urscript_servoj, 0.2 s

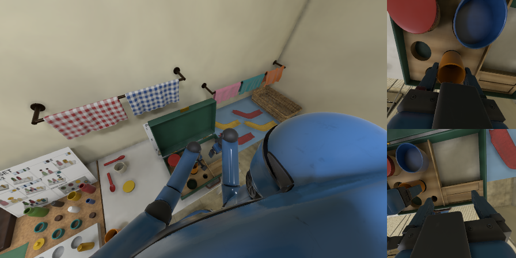R joints 31 -7 127 6 -110 -28, 395 -362 207, 17 0 -99, 0 -100 0, 94. L joints -53 29 63 -1 -92 53, 422 -207 114, 0 0 -100, 0 -100 0, 62. Torso joints 785. Base. Head -29 51. Camera 140 -38 925, 53 -31 -79, -49 -87 1
servoj([0.5367, -0.1215, 2.2241, 0.1036, -1.9282, -0.4916]) # right
rq_move(0) # right
servoj([-0.9314, 0.5047, 1.1069, -0.0171, -1.5983, 0.9280]) # left
rq_move(88) # left
set_torso([0.785])
set_base([0.000, 0.000, 0.0000])
set_head([-0.5125, 0.8877])

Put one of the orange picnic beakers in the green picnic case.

servoj([-0.9316, 0.5080, 1.0847, -0.0171, -1.5788, 0.9284]) # left
rq_move(100) # left
